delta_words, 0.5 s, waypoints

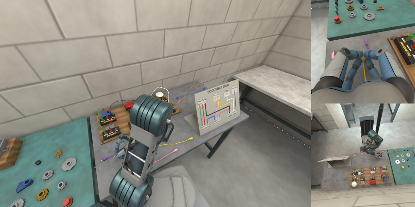R -207 641 286, -76 62 -19, 25 55 80, 13, tips 0 -13 156, 14 0 155, 0 19 157, -19 0 157. Base. Head -28 42. Camera 1555, 0 67 74, 100 0 0

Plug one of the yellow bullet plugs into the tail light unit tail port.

R right 33 up 77 away 78 tipaway 25 ccw 11 tipright 18 close 13t500500500i500500500m500495498r504500498 B500500500
